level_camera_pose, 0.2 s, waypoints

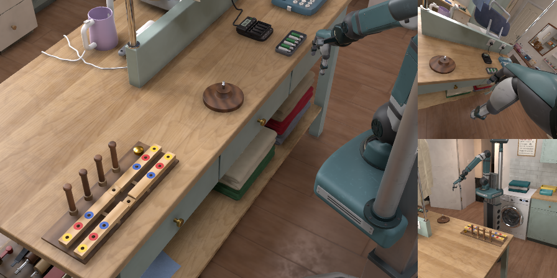R 334 1078 1410, -12 99 0, -17 -2 98, 51, tips 15 1 126, 15 92 127, 6 44 73. Camera 1358, 0 71 71, 100 -1 0
R584770603488599500483498598051t500500500i500500500m500500500

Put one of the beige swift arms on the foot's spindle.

R570774597485599498471498596042t500501500i500498500m500500501
